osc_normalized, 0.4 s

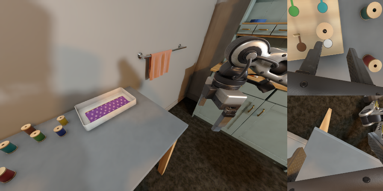R 330 -275 162, 0 0 -100, -97 23 0, 108. L 275 540 102, 26 9 -96, 31 -95 -1, 43. Base. Camera 126 -12 422, 79 -11 -60, -14 -99 0

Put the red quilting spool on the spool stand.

[0.000, 0.000, 0.000, 0.000, 0.000, 0.000, -0.96, 0.061, -0.466, -0.062, 0.004, 0.001, -0.395, 0.22, 0.000, 0.000, 0.000]
